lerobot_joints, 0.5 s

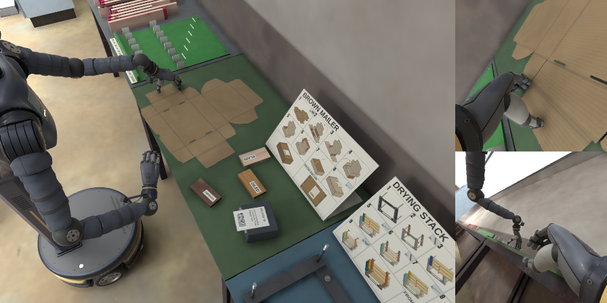R joints -7 31 -19 80 -24 66 50, 411 -142 803, 44 84 -31, 14 28 95, 25, tips 15 26 124, 21 67 126, 4 67 125, -12 68 122, -28 70 109. L joints 40 28 -41 81 28 -66 18, 648 209 815, 0 11 -99, -98 21 2, 85, tips 13 2 124, 22 -100 125, 4 -97 125, -12 -97 122, -28 -97 106. Torso joints 698. Base. Camera 301 -1046 1933, 29 54 -79, 88 -48 0
{"right_j1.pos": -6.6, "right_j2.pos": 30.8, "right_j3.pos": -19.0, "right_j4.pos": 79.7, "right_j5.pos": -24.2, "right_j6.pos": 66.5, "right_j7.pos": 50.0, "right_grip.pos": 26, "right_thumb_x.pos": 15.0, "right_thumb_y.pos": 26.5, "right_thumb_z.pos": 124.3, "right_index_x.pos": 21.0, "right_index_y.pos": 66.9, "right_index_z.pos": 125.7, "right_middle_x.pos": 4.1, "right_middle_y.pos": 66.9, "right_middle_z.pos": 125.1, "right_ring_x.pos": -12.4, "right_ring_y.pos": 68.2, "right_ring_z.pos": 121.7, "right_little_x.pos": -27.7, "right_little_y.pos": 69.5, "right_little_z.pos": 109.3, "left_j1.pos": 40.4, "left_j2.pos": 27.7, "left_j3.pos": -40.5, "left_j4.pos": 80.6, "left_j5.pos": 28.0, "left_j6.pos": -66.2, "left_j7.pos": 17.8, "left_grip.pos": 89, "left_thumb_x.pos": 12.9, "left_thumb_y.pos": 1.6, "left_thumb_z.pos": 124.4, "left_index_x.pos": 21.6, "left_index_y.pos": -99.9, "left_index_z.pos": 124.7, "left_middle_x.pos": 3.7, "left_middle_y.pos": -96.9, "left_middle_z.pos": 125.0, "left_ring_x.pos": -12.5, "left_ring_y.pos": -96.7, "left_ring_z.pos": 121.5, "left_little_x.pos": -27.8, "left_little_y.pos": -96.9, "left_little_z.pos": 106.2, "t1.pos": 698.1, "forward.pos": 0.0, "left.pos": 0.0, "turn_left.pos": 0.0}

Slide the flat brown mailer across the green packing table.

{"right_j1.pos": -6.7, "right_j2.pos": 30.8, "right_j3.pos": -19.0, "right_j4.pos": 79.9, "right_j5.pos": -24.2, "right_j6.pos": 66.3, "right_j7.pos": 50.1, "right_grip.pos": 27, "right_thumb_x.pos": 15.1, "right_thumb_y.pos": 26.1, "right_thumb_z.pos": 124.4, "right_index_x.pos": 21.4, "right_index_y.pos": 67.0, "right_index_z.pos": 125.6, "right_middle_x.pos": 4.1, "right_middle_y.pos": 66.2, "right_middle_z.pos": 124.8, "right_ring_x.pos": -12.5, "right_ring_y.pos": 68.4, "right_ring_z.pos": 121.8, "right_little_x.pos": -27.6, "right_little_y.pos": 69.5, "right_little_z.pos": 109.3, "left_j1.pos": 32.2, "left_j2.pos": 31.2, "left_j3.pos": -39.9, "left_j4.pos": 95.8, "left_j5.pos": 21.3, "left_j6.pos": -74.1, "left_j7.pos": 30.6, "left_grip.pos": 87, "left_thumb_x.pos": 17.4, "left_thumb_y.pos": 2.9, "left_thumb_z.pos": 124.3, "left_index_x.pos": 22.0, "left_index_y.pos": -94.0, "left_index_z.pos": 125.8, "left_middle_x.pos": 3.6, "left_middle_y.pos": -96.2, "left_middle_z.pos": 125.2, "left_ring_x.pos": -12.5, "left_ring_y.pos": -96.6, "left_ring_z.pos": 121.5, "left_little_x.pos": -28.0, "left_little_y.pos": -97.1, "left_little_z.pos": 106.4, "t1.pos": 697.1, "forward.pos": -0.3, "left.pos": 0.0, "turn_left.pos": 0.0}
